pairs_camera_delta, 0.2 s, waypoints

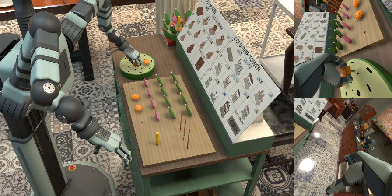R -101 165 962, 2 73 68, 97 15 -18, 81, tips 13 -10 103, 18 89 104, 3 90 105, -11 90 102. L -65 -193 1860, 20 50 84, -83 -37 41, 27, tips 13 -20 104, 20 -60 105, 5 -59 105, -8 -34 52. Base. Camera 1214, -2 -73 -68

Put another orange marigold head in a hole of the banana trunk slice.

R: position x=+0 y=+0 z=+0 | L: position x=+7 y=-40 z=+38 rotation rx=+0.2 ry=-6.9 rz=-6.8 grip=-4 thumb thumb_x=+0 thumb_y=-3 thumb_z=-1 index index_x=+0 index_y=+1 index_z=+0 middle middle_x=+0 middle_y=+1 middle_z=+0 ring ring_x=+0 ring_y=+0 ring_z=+1 | base forward=+0 left=+0 turn_left=+0.0
